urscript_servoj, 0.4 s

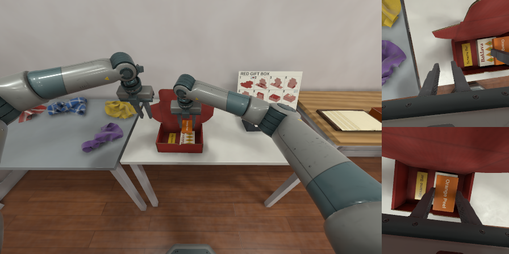R joints 77 10 -75 88 -118 97 -107, 676 24 937, 24 -1 -97, -2 -100 0, 54. L joints 94 42 -88 104 -99 87 -119, 663 219 1013, 25 -1 -97, -2 -100 0, 30. Torso joints 706. Base. Head 0 43. Camera 139 2 1436, 72 0 -69, 1 -100 0
servoj([1.3415, 0.1816, -1.3164, 1.5304, -2.0531, 1.7011, -1.8687]) # right
rq_move(148) # right
servoj([1.6328, 0.7336, -1.5361, 1.8199, -1.7284, 1.5098, -2.0747]) # left
rq_move(194) # left
set_torso([0.706])
set_base([0.000, 0.000, 0.0000])
set_head([0.0055, 0.7565])

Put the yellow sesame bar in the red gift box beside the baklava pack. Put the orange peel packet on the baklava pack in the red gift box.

servoj([1.2685, 0.1844, -1.3728, 1.5048, -2.1190, 1.6155, -1.8714]) # right
rq_move(155) # right
servoj([1.6324, 0.7334, -1.5361, 1.8191, -1.7287, 1.5093, -2.0754]) # left
set_base([0.000, 0.000, 0.0003])
